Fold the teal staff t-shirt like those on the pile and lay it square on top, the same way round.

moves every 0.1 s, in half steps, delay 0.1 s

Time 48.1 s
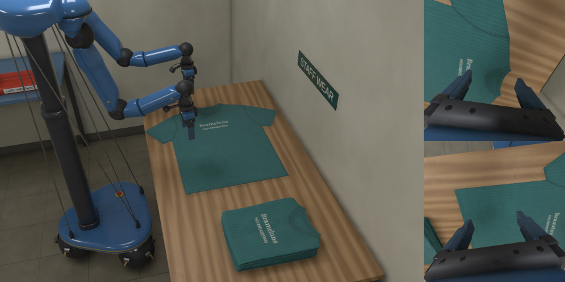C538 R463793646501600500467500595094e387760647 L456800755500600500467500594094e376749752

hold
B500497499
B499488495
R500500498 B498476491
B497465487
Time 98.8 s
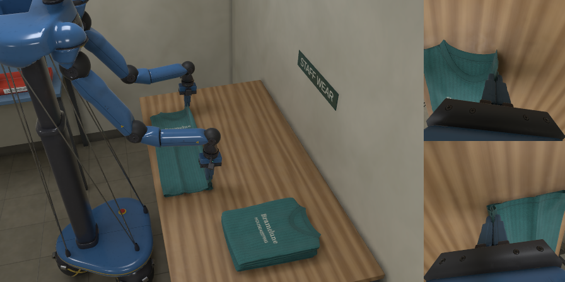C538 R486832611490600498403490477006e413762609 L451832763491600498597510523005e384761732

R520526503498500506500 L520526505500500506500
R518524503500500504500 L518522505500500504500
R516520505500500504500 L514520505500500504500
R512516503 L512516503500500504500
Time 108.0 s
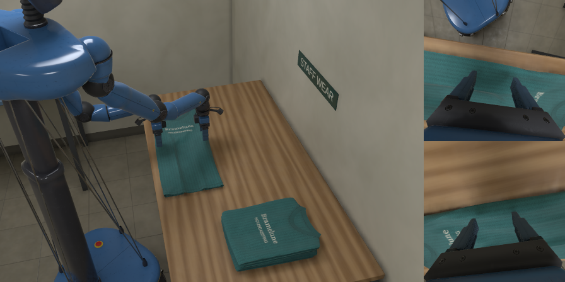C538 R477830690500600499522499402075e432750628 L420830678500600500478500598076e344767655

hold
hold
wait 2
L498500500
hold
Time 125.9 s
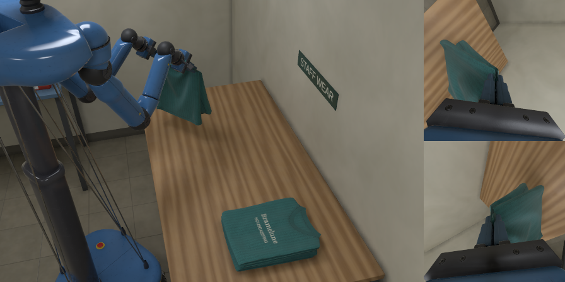C538 R470742701544571555457571444008e417750612 L425742737544571555544430556008e349750667

B492467471
B491463467
B489459464
B488456461
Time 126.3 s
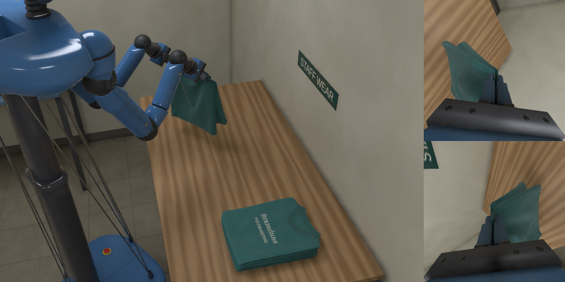C538 R489742677548571551452571448008e427750593 L447742716548571551549430552008e365750654

B487453458
B487450456
B486448454
B486448453
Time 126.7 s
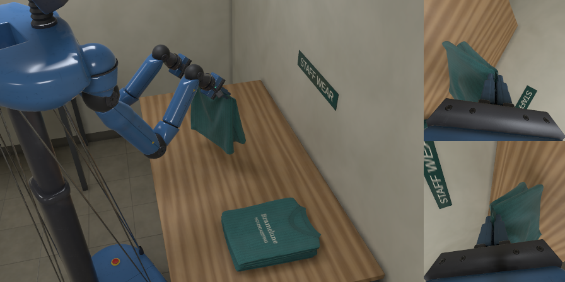C538 R510742639555571545446571454008e439750564 L474742684555571544555430545008e385750633

B485447452
B486447453
R496496500 B486448454
B486449454
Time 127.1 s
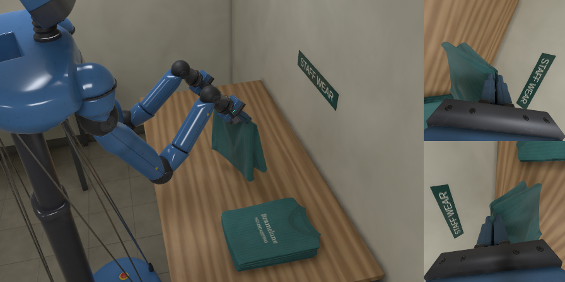C538 R530742593561571536439571463008e447750530 L500742643560571536561430536008e404750606

B486450456
B488453459
B489456461
B489460463
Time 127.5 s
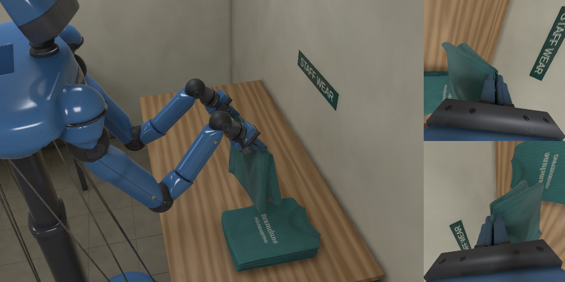C538 R541742548565571528435571472008e450750497 L518742601565571527565430528008e418750578

B490464468
B492468472
B494473476
B495478480
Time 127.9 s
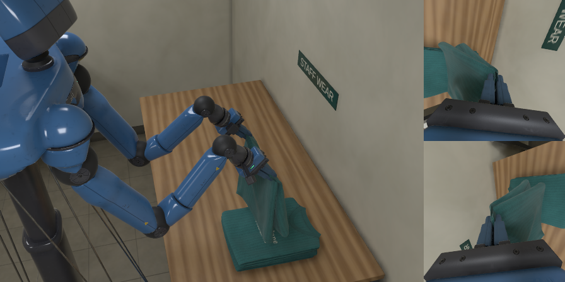C538 R545742513568571521433571479008e450750472 L528742569567571521568430521008e426750556

B496484485
B497489490
L498500506 B499495496
hold
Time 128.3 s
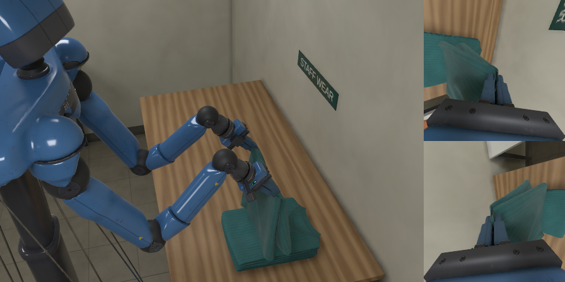C538 R546742497568571518432571482008e449750461 L532742553568571517569430517008e429750546

hold
hold
hold
hold
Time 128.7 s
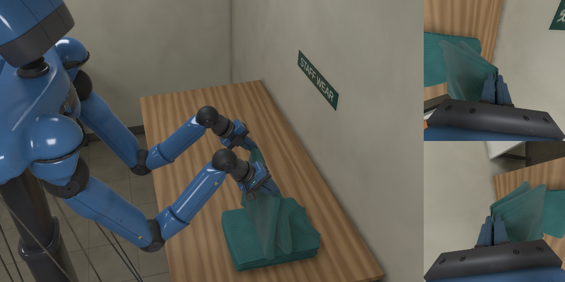C538 R545742498569571517432571482008e449750461 L531742554568571517569430518008e429750546

hold
hold
hold
hold
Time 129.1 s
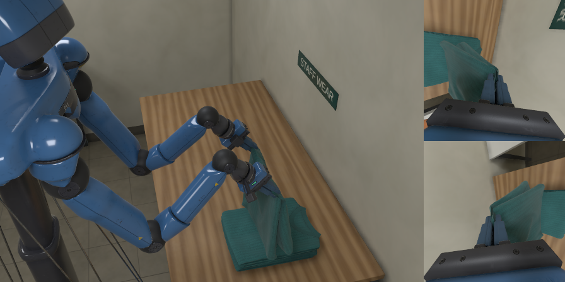C538 R546742497568571517432571482008e449750460 L531742553568571517569430517008e429750545

hold
hold
hold
hold
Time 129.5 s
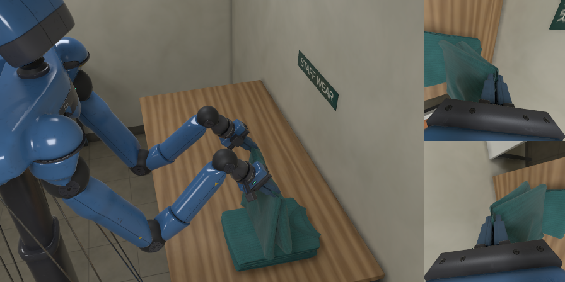C538 R545742498569571517432571482008e449750460 L531742554568571517569430517008e429750545

hold
hold
hold
hold
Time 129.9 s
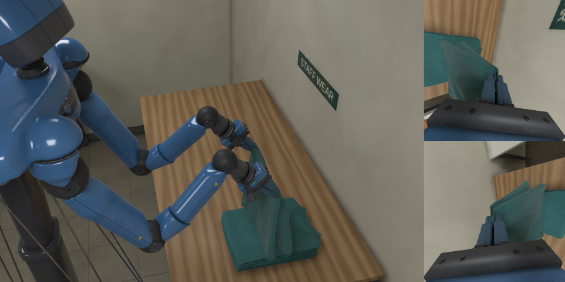C538 R545742497569571517432571482008e449750460 L531742553568571517569430517008e429750545

hold
hold
hold
hold
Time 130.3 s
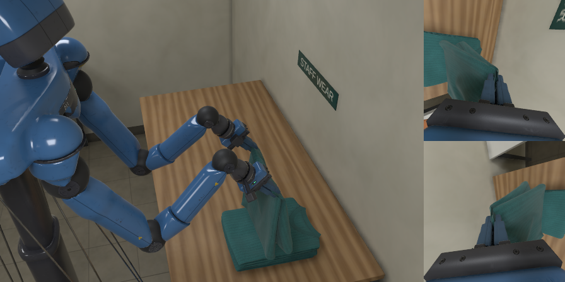C538 R545742497568571517432571482008e449750460 L531742553568571517569430517008e429750545

hold
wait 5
R504498502 L504500502
R510498506502502498500 L510500506502500498500
R516498509 L516498511502500496500
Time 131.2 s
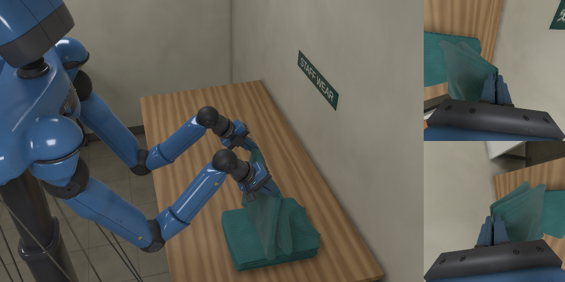C538 R546742497568571517432571482008e449750461 L532742553568571517569430517008e429750545

R519500511502500496500 L519498513
R525500513 L525500513500500496500
R531498518500500496500 L529500515500500494500
R537498520502500494500 L535498520502500494500
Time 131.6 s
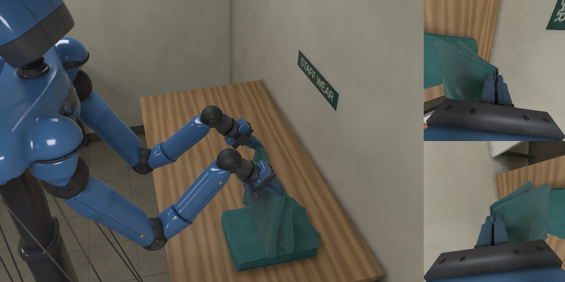C538 R550742500570569518433572483008e451749462 L536742556570569518567428517008e431749546

R541498522502500492500 L541498524502500494500
R545498522502500492500 L545498524502500494500
R549498524502500494500 L547498524502500492500
R551498524502500494500 L549500526502500492500
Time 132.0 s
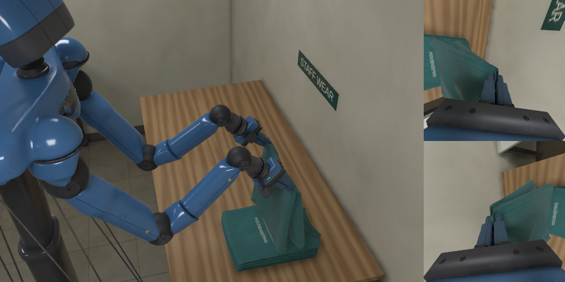C538 R560742505573566519437575483008e456745464 L546742561573566519564425516008e436746548

R551498524502500492500 L551498524502500492500
R551498522502500492500 L551498522502500494500
R551498520502500492500 L549498522502500494500
R551498520502500492500 L551496520502500492500
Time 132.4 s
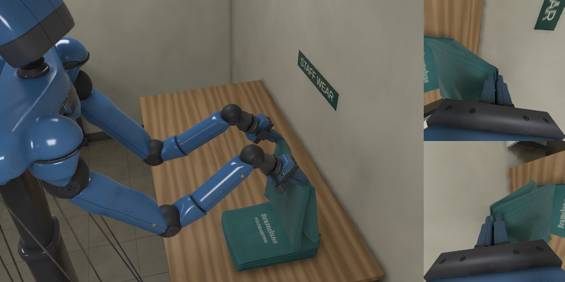C538 R573742511577561520441579484008e463738468 L559742567576561520560421515008e443741551

R551498520502500492500 L551498520502500492500
R553498519502500492500 L551498520502500492500
R553498519502500494500 L551498520502500494500
R553498521502500494500 L551498518502500494500
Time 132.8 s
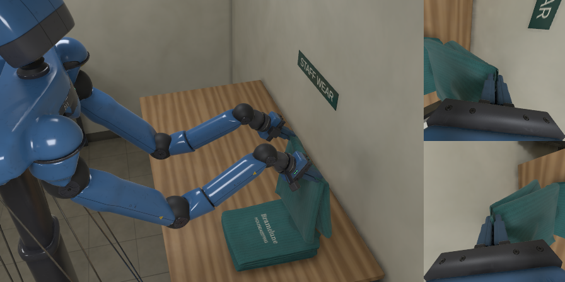C538 R584742515579557520444582485008e469733470 L569742571579557521556418514008e448736552

R551498518502500494500 L551498518500500492500
R547498516502500494500 L547498516500500494500
R543496516502500494500 L543496514502500494500
R539496514502500494500 L537496512502500494500
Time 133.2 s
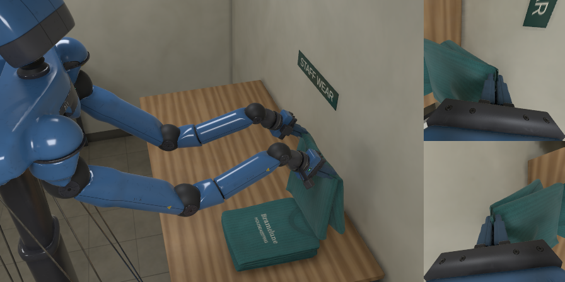C538 R596742519581554521448584486008e476723473 L581742575581554521552416514008e455728554

R534498510502500494500 L533498512
R528498507 L528498509500500496500
R522498507 L522498507
R516496505500500498500 L516498505502500498500
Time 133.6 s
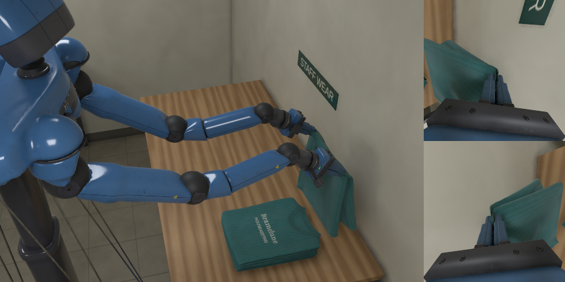C538 R604742521583551522450586487008e482713475 L589742578583551521549414513008e461720556

R510496502 L512496505
hold
R500498500
hold
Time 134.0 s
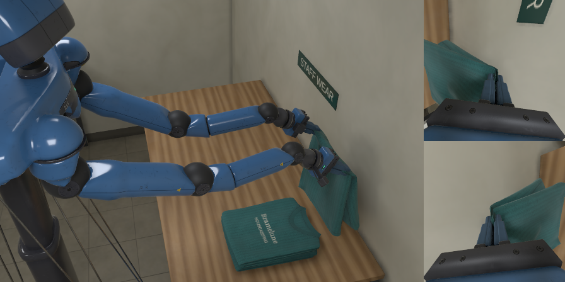C538 R607742522583551522451586487008e485707476 L592742579584550522549414512008e464716556

hold
R498498500500500498500
L498498500500500498500
hold
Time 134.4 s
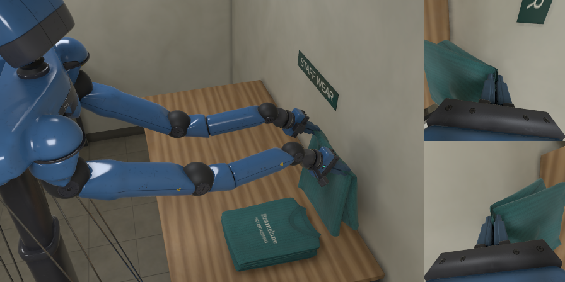C538 R607742522584550522451586487008e485707476 L592742579584550522549414513008e463716556

hold
hold
L500498498
R500506500e500508500 L500506498e502506500
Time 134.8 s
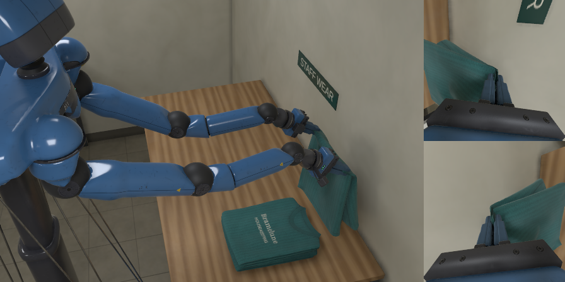C538 R607742522584550522451586487008e485707476 L592742579584550522548413513008e463716556

R500522500e500524500 L498522500e500524500
R500538500e500538500 L498538500e500538500
R500548500e500542500 L500546500e500540500
R500546500e500540500 L500546500e500538500
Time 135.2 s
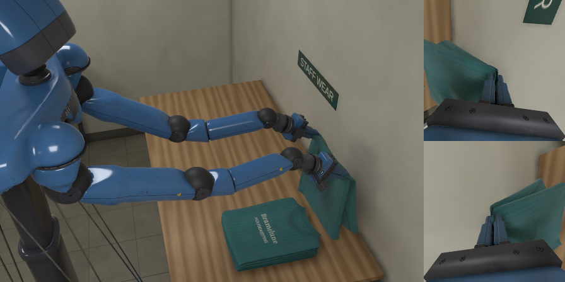C538 R606749522584550522452587487008e485712476 L592749579584550522548413513008e463721556

R500538500e500538500 L500538500e500536500
R498524500e500542500 L498524500e502538500
hold
hold
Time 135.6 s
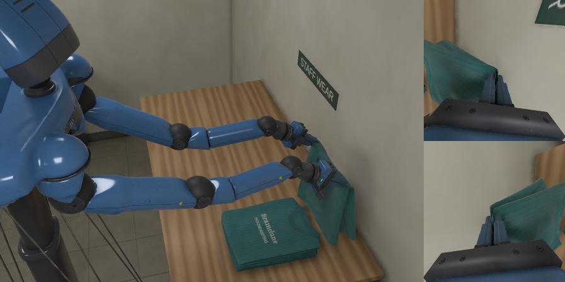C538 R607757522584550522451586487008e485720476 L592757579584550522548413513008e463730556

hold
hold
hold
hold
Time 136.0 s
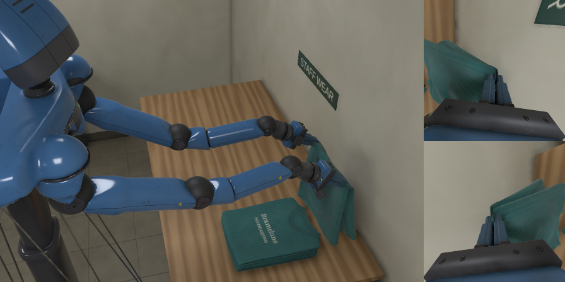C538 R606756522584550522452586487008e485721476 L592756579584550522548413513008e463730556

hold
hold
hold
hold
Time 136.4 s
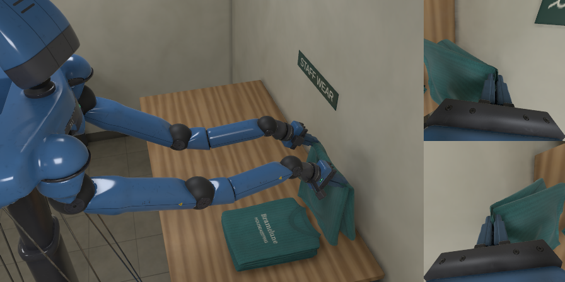C538 R607756522584550522451586487008e485721476 L592756579584550522548413513008e463730556

hold
hold
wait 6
R496500498502500498500 L496502498
R494504496 L492506498
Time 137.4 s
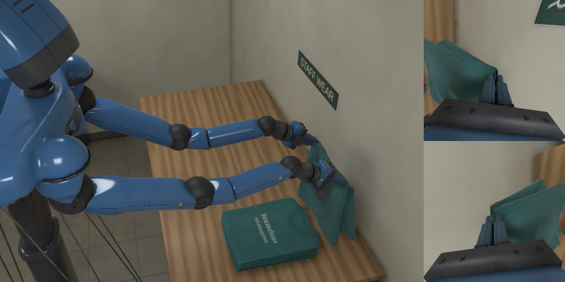C538 R607756522584550522451586487008e485721476 L592756579584550522548413513008e463730556

R490506494 L488508495
R486508493 L486508493
R482510493 L482508493
R480510493 L480508493
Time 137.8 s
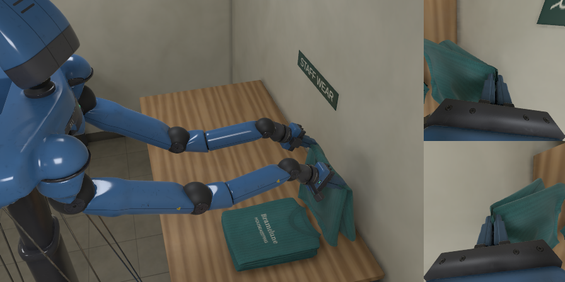C538 R604758521584550522452587487008e482728475 L589758578584550522548413513008e460735555

R476510493 L476510493500500500500
R470510493 L470510491
R466510490500500502500 L466510490
R462510490 L462510490500500502500
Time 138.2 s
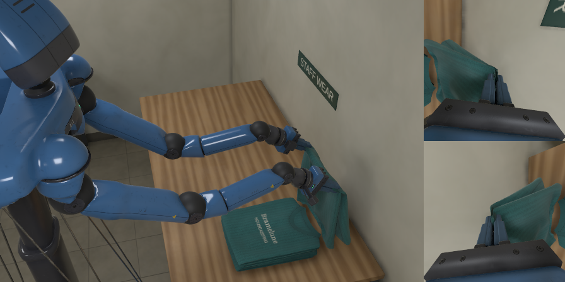C538 R599761520584550522452587487008e476738473 L584761576584550522549414513008e455743554

R460510490 L463512488
R460512490 L463514488500500502500
R462516490500502502500 L462516490
R464520490 L462518490
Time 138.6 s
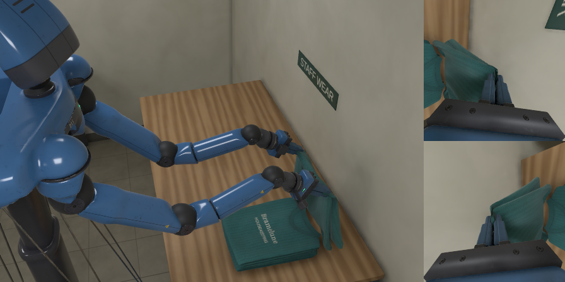C538 R591763518583551522451586487008e471745471 L576763574583552522550414513008e450748553

R466520490 L464520490500500500500
R464522490 L464522490
R464522490500500500500 L464522490
R466524490 L466524492500500502500
